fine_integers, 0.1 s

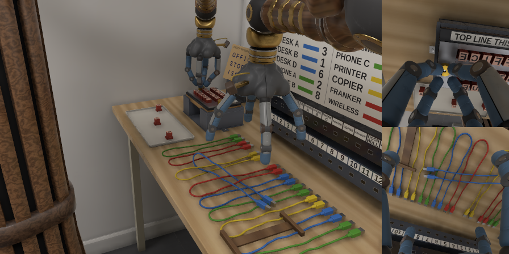R 364 -343 179, 0 0 -100, 67 74 0, 195, tips 0 -110 179, 110 0 179, 0 110 179, -110 0 179. L 681 159 126, -3 3 -100, 54 -84 -4, 18, tips 0 19 179, 18 0 179, 0 -19 179, -19 0 179. Camera -273 -792 550, 62 66 -42, 73 -69 0
36409,-34296,17852,-11296,-29309,-39,19540,0,-10963,17912,11010,14,17931,1,10966,17912,-10980,-15,17901,68078,15941,12630,-29775,-8692,286,1827,0,1897,17912,1832,-39,17871,18,-1890,17872,-1860,30,17887

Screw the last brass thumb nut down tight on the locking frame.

36412,-34286,17846,-11294,-29307,-35,19540,0,-10954,17917,11000,14,17938,2,10955,17920,-10970,-14,17909,68021,15960,12561,-27408,-14588,412,1832,0,1858,17850,1848,8,17826,36,-1825,17862,-1865,21,17838
